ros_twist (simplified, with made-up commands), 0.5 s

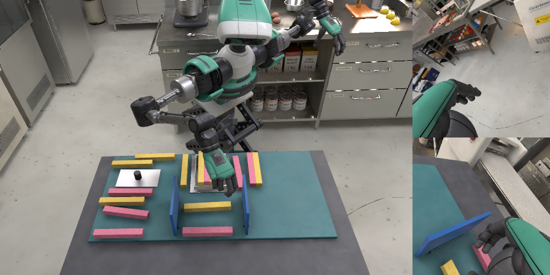R 523 -503 137, 0 -1 -100, 98 -20 0, 35, tips 15 21 125, 24 71 125, 6 71 125, -10 40 66, -21 39 60. L 337 312 250, 0 0 -100, -100 0 0, 96, tips 15 12 123, 21 -106 124, 4 -106 125, -13 -107 122, -28 -104 102. Base. Camera 1005 -956 933, -58 47 -66, 66 75 -5

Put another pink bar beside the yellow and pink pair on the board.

right_twist: {linear: {x: 0.038, y: -0.140, z: -0.081}, angular: {x: 0.01, y: 0.00, z: -0.71}}
right_gripper: {position: 0.035}
right_thumb: {thumb_x: 0.000, thumb_y: 0.000, thumb_z: 0.000}
right_index: {index_x: 0.000, index_y: 0.000, index_z: 0.000}
right_middle: {middle_x: 0.000, middle_y: 0.000, middle_z: 0.000}
right_ring: {ring_x: 0.000, ring_y: 0.000, ring_z: 0.000}
right_little: {little_x: 0.000, little_y: 0.000, little_z: 0.000}
left_twist: {linear: {x: 0.000, y: 0.000, z: 0.000}, angular: {x: 0.00, y: 0.00, z: 0.00}}
left_gripper: {position: 0.096}
left_thumb: {thumb_x: 0.000, thumb_y: 0.000, thumb_z: 0.000}
left_index: {index_x: 0.000, index_y: 0.000, index_z: 0.000}
left_middle: {middle_x: 0.000, middle_y: 0.000, middle_z: 0.000}
left_ring: {ring_x: 0.000, ring_y: 0.000, ring_z: 0.000}
left_little: {little_x: 0.000, little_y: 0.000, little_z: 0.000}
cmd_vel: {linear: {x: 0.000, y: 0.000}, angular: {z: 0.000}}
